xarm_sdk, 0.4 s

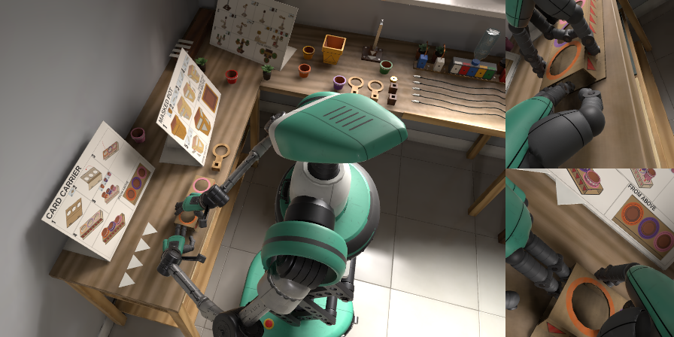R 427 -55 788, 1 -1 -100, 100 -6 1, 79, tips 18 24 127, 22 118 119, 4 118 124, -10 39 106, -21 39 60. L 437 76 744, 3 -3 -100, -31 95 -4, 47, tips 52 -87 76, 27 -142 99, 5 -155 100, -10 -38 59, -21 -38 55. Base. Camera 45 567 2153, 13 -54 -83, -97 -23 0
right.set_servo_cartesian([427.2, -54.8, 787.8, 179.6, 0.5, 86.3])
right.set_gripper_position(696)
right.move_thumb(17.7, 24.0, 127.1)
right.move_index(22.1, 117.9, 118.7)
right.move_middle(3.7, 117.5, 123.6)
right.move_ring(-10.2, 38.5, 106.2)
right.move_little(-20.9, 39.0, 59.5)
left.set_servo_cartesian([437.4, 76.0, 743.6, -177.8, 1.0, -162.1])
left.set_gripper_position(413)
left.move_thumb(51.7, -86.9, 75.8)
left.move_index(26.6, -142.1, 98.8)
left.move_middle(4.7, -155.0, 99.6)
left.move_ring(-9.9, -37.9, 58.5)
left.move_little(-20.7, -37.8, 54.5)
base.move(0.0, 0.0, 0.0)

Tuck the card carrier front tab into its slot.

right.set_servo_cartesian([430.4, -57.1, 781.5, 181.5, 0.6, 85.8])
right.set_gripper_position(566)
right.move_thumb(18.1, 43.4, 123.4)
right.move_index(21.6, 107.3, 123.5)
right.move_middle(4.0, 106.9, 125.9)
right.move_ring(-10.3, 38.4, 105.9)
right.move_little(-20.9, 39.0, 59.6)
left.set_servo_cartesian([433.3, 82.4, 728.4, -182.6, 0.4, -162.5])
left.set_gripper_position(287)
left.move_thumb(51.8, -86.8, 75.9)
left.move_index(23.1, -128.0, 110.6)
left.move_middle(3.7, -142.9, 112.1)
left.move_ring(-10.1, -37.7, 58.6)
left.move_little(-20.1, -37.2, 54.5)
